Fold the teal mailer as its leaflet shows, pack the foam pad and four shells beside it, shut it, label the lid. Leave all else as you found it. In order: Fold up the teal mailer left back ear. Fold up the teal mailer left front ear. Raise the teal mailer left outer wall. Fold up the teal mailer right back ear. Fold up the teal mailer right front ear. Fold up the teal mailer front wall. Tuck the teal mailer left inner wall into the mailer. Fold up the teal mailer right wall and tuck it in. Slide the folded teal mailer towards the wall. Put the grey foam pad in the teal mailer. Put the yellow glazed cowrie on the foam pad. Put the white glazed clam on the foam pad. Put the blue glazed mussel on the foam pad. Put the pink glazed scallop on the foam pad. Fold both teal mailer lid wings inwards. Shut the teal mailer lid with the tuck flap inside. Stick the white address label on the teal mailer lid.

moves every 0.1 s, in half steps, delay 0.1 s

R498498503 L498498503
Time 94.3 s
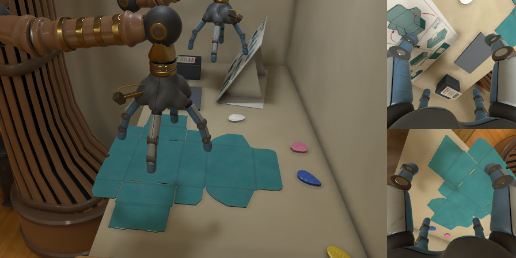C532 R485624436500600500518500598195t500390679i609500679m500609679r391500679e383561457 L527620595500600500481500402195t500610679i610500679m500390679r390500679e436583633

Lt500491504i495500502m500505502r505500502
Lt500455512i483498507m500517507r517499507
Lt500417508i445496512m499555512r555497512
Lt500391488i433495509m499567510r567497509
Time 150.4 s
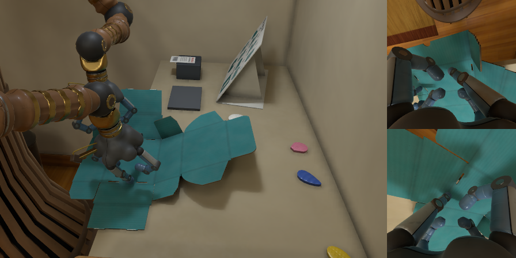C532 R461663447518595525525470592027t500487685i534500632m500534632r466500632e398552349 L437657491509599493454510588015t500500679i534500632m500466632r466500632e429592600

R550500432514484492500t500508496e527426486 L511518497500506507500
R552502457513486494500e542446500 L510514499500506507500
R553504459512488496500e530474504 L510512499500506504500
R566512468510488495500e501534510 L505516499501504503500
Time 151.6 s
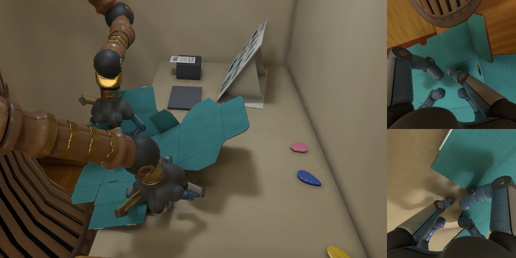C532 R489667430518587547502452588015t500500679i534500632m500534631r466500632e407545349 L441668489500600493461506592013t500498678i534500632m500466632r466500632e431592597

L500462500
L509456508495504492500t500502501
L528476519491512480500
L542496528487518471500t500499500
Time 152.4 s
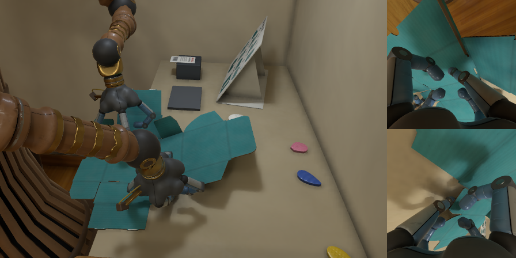C532 R489667433518587547502452588015t500500679i534500632m500534632r466500632e408545350 L452663494521596481478523595015t500500679i534500632m500466632r466500632e431586611

L497532501
L499526502
Rt500499500 Lt500505503
Lt500508505
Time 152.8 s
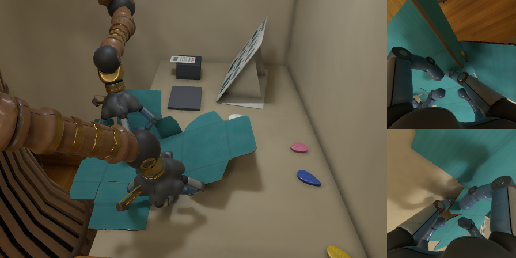C532 R489667433518587547502452588014t500500679i534500632m500534632r466500632e408545350 L453668494522596481478524595008t500493675i534500632m500466632r466500632e430586611

Lt500510506
hold
Lt500511506
Lt500512507
R500498504500498500500 L498514499t500514508
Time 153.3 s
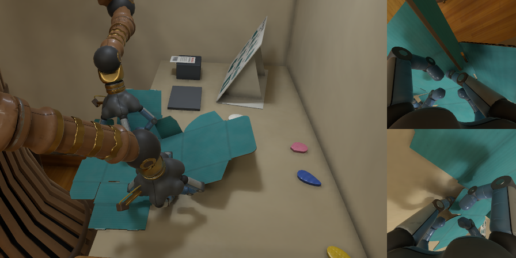C532 R489667433518587547502452588015t500500678i534500632m500534632r466500632e408545350 L453668494522596480478524594007t500492674i534500632m500466632r466500632e430586611

R500494507498496499500 L498516499t500516509
R490476508491498495500e521462496 L498518499t500519509
R478458510482502491500t500501500e516444489 Lt500520510
R474448519473506502500e527450498 Lt500521510
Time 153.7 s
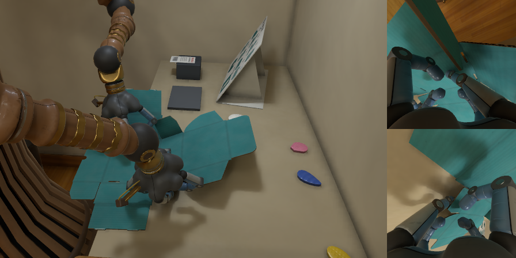C532 R488664434520588543500456590016t500499679i534500632m500534632r466500632e410542350 L453668494522595480478525594007t500492674i534500632m500466632r466500632e430586611

R478446533466510517500e565456520
R487452548466508522500t500502499 Lt500522511
R494462560471504517500 Lt500522511
R499480567481500512500t500503499 Lt500525512
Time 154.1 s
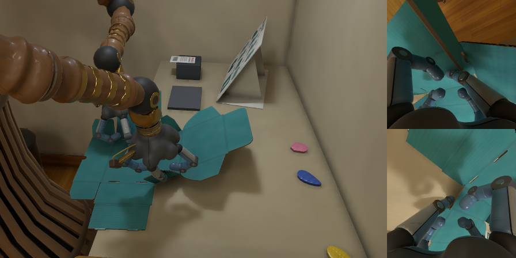C532 R484654441513597521508478597016t500498680i534500632m500534632r466500632e421532353 L453668494522595480478525594008t500493674i534500632m500466632r466500632e430586611

R503496569487498506500t500503498 Lt500526513
R508514563491500504500 Lt500527513
R513526559492500502500t500501499 Lt500527513
R516538551493500500500t500502499 L497520501t500528513
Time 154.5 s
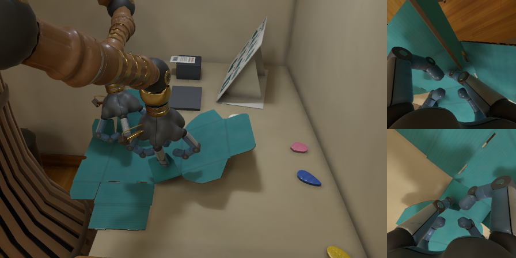C532 R485655454508599512509488599015t500500679i534500632m500534632r466500632e436534364 L453668494522595480478525594009t500495675i534500632m500466632r466500632e430586611

R518546544493500500500e545532557 Lt500528513
R513536529494500499500e532522543 Lt500529513
Re512512519 Lt500531513
R492484490503500499500 Lt500532513
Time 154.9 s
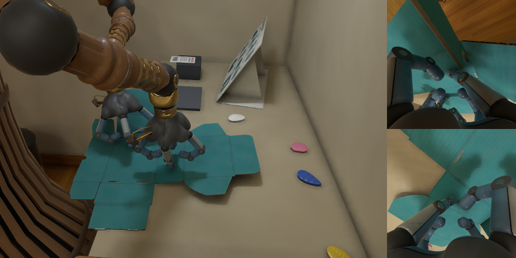C532 R488663462508599507509493599013t500502678i534500632m500534632r466500632e445540375 L453668494522595479478525594009t500495675i534500632m500466632r466500632e430586611

R482456473504500500500 Lt500533514
R475444464504500500500t500499500 Lt500533514
R474442466506500501500t500499501
R474442466502500504500t500498501 Lt500529513
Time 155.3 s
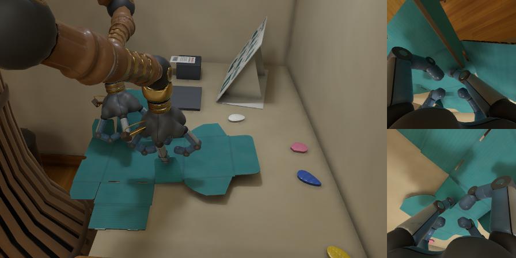C532 R485654456508599510509490599013t500501678i534500632m500534632r466500632e440536369 L453667494522595479478526594011t500497676i534500632m500466632r466500632e430586611

R474444466497500505500e484446472
R455472466501504505500e466466463
R428508461511508502500
R410530455514512499500 Lt500529513
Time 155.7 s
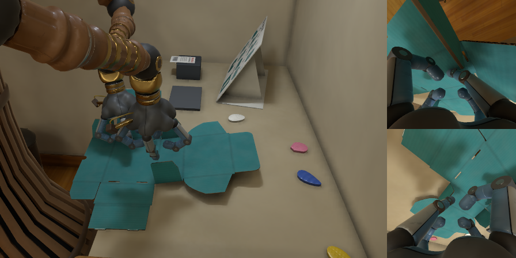C532 R476646449506599511511488599015t500500679i534500632m500534632r466500633e433526360 L453668494522595479478526594011t500496675i534500632m500466632r466500632e430586611

R406534455514514499500 Lt500529513
R408534456516514500500 Lt500528513
R408532456516512500500 Lt500527513
R409532457514512499500 Lt500526512
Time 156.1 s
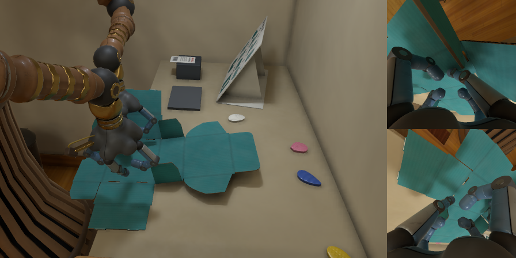C532 R456653438509597522521476595015t500500679i534500632m500534632r466500633e408533346 L453667494522595479478525594011t500496676i534500632m500466632r466500632e430586611

R408534459514514499500 Lt500529513
R408534456514514499500
R408534456514512499500 Lt500529513
R436552471512508500500 Lt500530513
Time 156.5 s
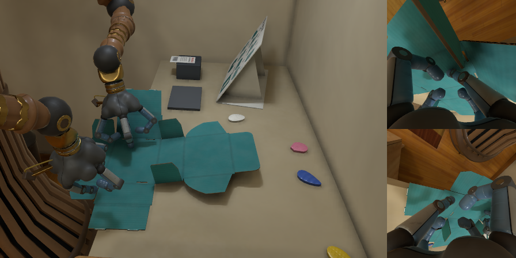C532 R436661429512594532530466589015t500500679i534500632m500534632r466500633e380535339 L453667494522595479478526594010t500496676i534500632m500466632r466500632e430586611

R476576490e473548510 Lt500531513
R504562521e495570520
R513524552
R512482549500500500500 Lt500531513
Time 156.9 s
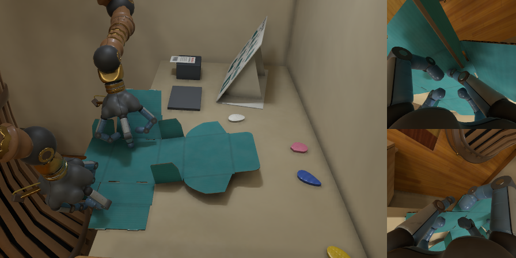C532 R431673430513592536532462587015t500500679i534500632m500534632r466500632e370544340 L453667494522595479478525594011t500496676i534500632m500466632r466500632e430586611

R505450526504500498500
R503436518498502499500t500501499 Lt500530513
R501438529491502504500t500502499 Lt500528513
R503450546479506511500e559518510
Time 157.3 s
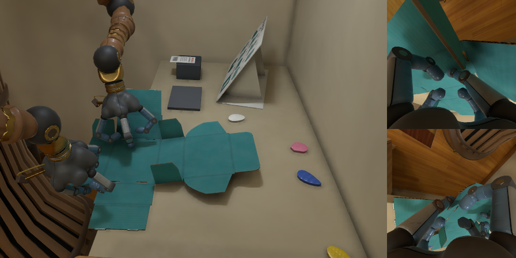C532 R432663436513593535533463587016t500499679i534500632m500534632r466500632e369544341 L453667494522595479478525594011t500496676i534500632m500466632r466500632e430586611

R503460558468514518500t500503499e597548528
R505474566465518519500 Lt500530513
R502488571471520517500 Lt500531513
R495506570477516514500
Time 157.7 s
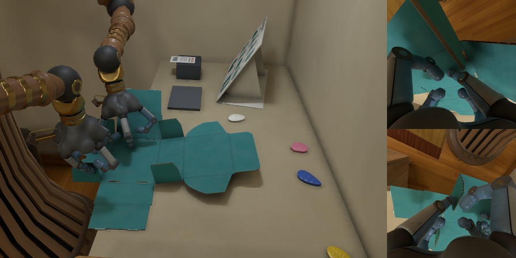C532 R433656448504599514545486588016t500499679i534500632m500534632r466500632e386553346 L453667494522595479478525594010t500495676i534500632m500466632r466500632e430586611

R493522566484508507500 Lt500532513
R495538558490502501500 Lt500532513
R495550546t500501499 Lt500530513
R496540530 Lt500531513
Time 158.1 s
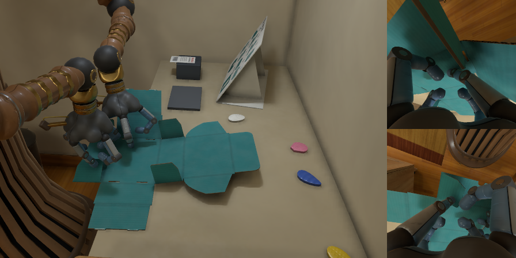C532 R432662460500600504550497586014t500501679i534500632m500534632r466500632e401569359 L453668494522595479478525594011t500497675i534500632m500466632r466500632e430586611

R497518512 Lt500531514
R499488497 Lt500530514
R500460484 Lt500530514
R499444471502504501500t500499500 Lt500525512
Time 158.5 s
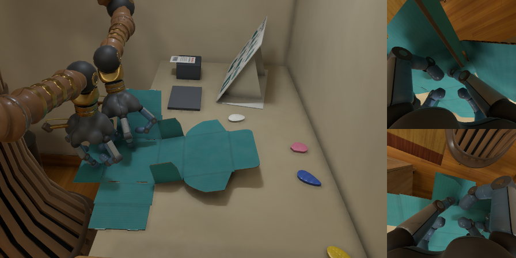C532 R432663462500600504550497586013t500501678i534500632m500534632r466500632e403572363 L453667494522595479478526594011t500496676i534500632m500466632r466500632e430586611

R499442467502508501500 Lt500528512
R499444462504510500500t500499501 Lt500529512
R499444460504512500500
R499458471 Lt500528513
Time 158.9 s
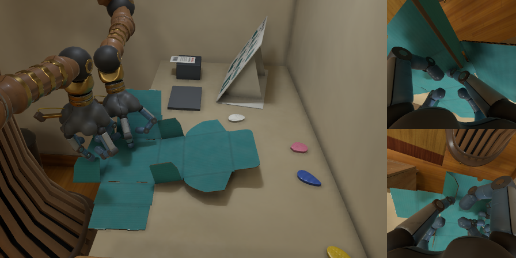C532 R432651454501600506555495583015t500500679i534500632m500534632r466500632e398564355 L453668494522595479478525594010t500496675i534500632m500466632r466500632e430586611

R497482489502504501500 Lt500529513
Lt500528513
Lt500526512
Lt500522512
